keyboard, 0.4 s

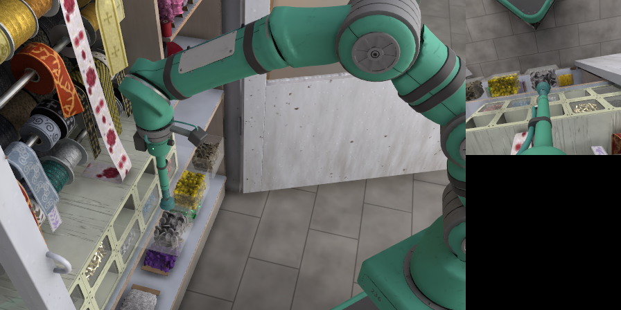R -147 788 677, 0 100 0, -28 0 -96, 40. Camera 1566, -1 69 72, 100 1 0

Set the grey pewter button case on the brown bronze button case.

> f34 x40
